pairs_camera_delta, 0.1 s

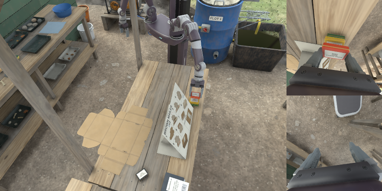R -186 -619 2016, 5 66 75, 61 58 -55, 94. L 398 -3 1537, -4 91 40, 96 14 -22, 71. Base. Camera 1288, -8 -64 -76

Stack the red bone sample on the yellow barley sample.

R: position x=+0 y=+0 z=+0 | L: position x=+0 y=+5 z=+0 grip=-8 | base forward=+0 left=+0 turn_left=+0.0
